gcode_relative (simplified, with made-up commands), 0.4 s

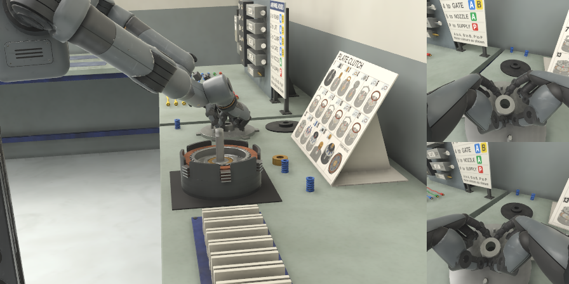R 625 215 25, -13 57 -81, 99 9 -9, 23, tips 14 19 123, 26 73 125, 6 45 65, -13 42 57. L 614 244 25, 22 -54 -82, -87 -49 9, 22, tips 15 -21 123, 26 -74 125, 6 -44 64, -13 -41 58. Base. Camera 65 -1381 493, 29 91 -29, 95 -31 -4

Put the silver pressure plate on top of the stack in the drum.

T1 G91 G1 X0.0 Y0.6 Z3.1 A0.0 B0.0 C0.0 S7.4
T1 M100 (thumb) 2.2 15.4 -5.9
T1 M100 (index) 0.0 -15.2 -7.1
T1 M100 (middle) 0.0 -0.1 -1.0
T2 G91 G1 X-0.2 Y0.3 Z3.0 A0.0 B0.0 C0.0 S6.5
T2 M100 (thumb) 2.2 -15.5 -5.0
T2 M100 (index) -2.0 15.3 -6.2
T2 M100 (ring) -0.1 -1.4 -0.8
